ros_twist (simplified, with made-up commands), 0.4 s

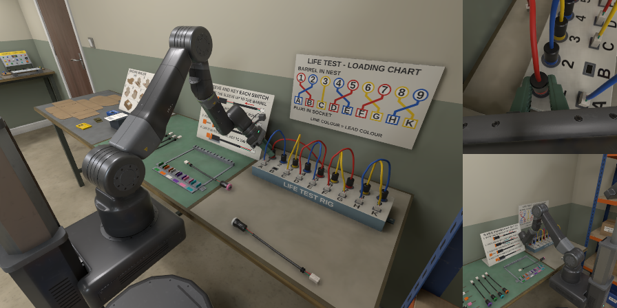R 662 -124 73, 27 -68 -68, -93 -37 0, 22. Base. Camera -143 -591 605, 65 57 -51, 65 -76 -2

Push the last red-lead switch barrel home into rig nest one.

twist: {linear: {x: -0.002, y: -0.001, z: -0.014}, angular: {x: 0.00, y: 0.00, z: 0.00}}
gripper: {position: 0.000}
cmd_vel: {linear: {x: 0.000, y: 0.000}, angular: {z: 0.000}}
